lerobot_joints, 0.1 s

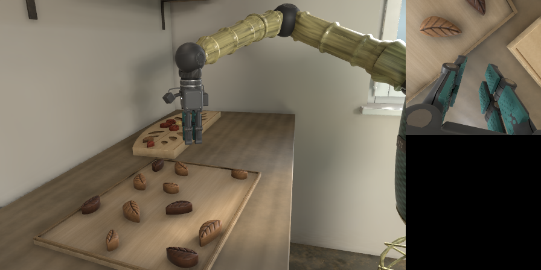R joints 117 34 63 103 109 75 35, 733 -88 91, 1 0 -100, 45 -89 1, 31. Torso joints 477. Base. Camera 465 766 362, 25 -92 -29, -97 -26 -2
{"j1.pos": 117.1, "j2.pos": 33.6, "j3.pos": 63.1, "j4.pos": 103.4, "j5.pos": 109.2, "j6.pos": 74.8, "j7.pos": 35.4, "grip.pos": 28, "t1.pos": 477.3, "forward.pos": 0.0, "left.pos": 0.0, "turn_left.pos": 0.0}

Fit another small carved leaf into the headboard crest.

{"j1.pos": 119.3, "j2.pos": 32.5, "j3.pos": 62.5, "j4.pos": 109.9, "j5.pos": 110.4, "j6.pos": 72.5, "j7.pos": 51.4, "grip.pos": 28, "t1.pos": 477.4, "forward.pos": 0.0, "left.pos": 0.0, "turn_left.pos": 0.0}
